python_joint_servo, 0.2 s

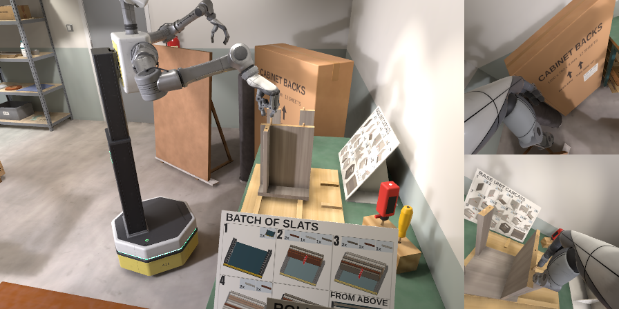R joints -29 82 40 93 61 -75 43, 390 -837 1085, 0 0 -100, 62 -78 0, 6, tips 16 34 134, 17 67 135, 7 47 80, -11 43 71. L joints 67 65 -34 108 78 -96 43, 649 293 1187, -17 0 -98, -97 16 17, 67, tips 12 -9 134, 25 -93 135, 7 -93 136, -12 -93 132. Torso joints 859. Base. Camera -193 -1860 1509, 35 82 -45, 91 -40 -3
right.servo_j([-0.501, 1.425, 0.695, 1.631, 1.058, -1.305, 0.743])
right.gripper.move(0.006)
right.move_thumb(0.016, 0.034, 0.134)
right.move_index(0.017, 0.067, 0.135)
right.move_middle(0.007, 0.047, 0.080)
right.move_ring(-0.011, 0.043, 0.071)
left.servo_j([1.171, 1.138, -0.601, 1.893, 1.367, -1.676, 0.758])
left.gripper.move(0.067)
left.move_thumb(0.012, -0.009, 0.134)
left.move_index(0.025, -0.093, 0.135)
left.move_middle(0.007, -0.093, 0.136)
left.move_ring(-0.012, -0.093, 0.132)
torso.move(0.859)
base.move(0.000, 0.000, 0.000)

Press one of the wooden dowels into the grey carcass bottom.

right.servo_j([-0.498, 1.421, 0.681, 1.630, 1.054, -1.297, 0.746])
right.move_thumb(0.015, 0.035, 0.134)
right.move_index(0.016, 0.067, 0.135)
left.servo_j([1.172, 1.137, -0.602, 1.891, 1.366, -1.676, 0.757])
left.move_thumb(0.012, -0.008, 0.134)
left.move_index(0.026, -0.092, 0.135)
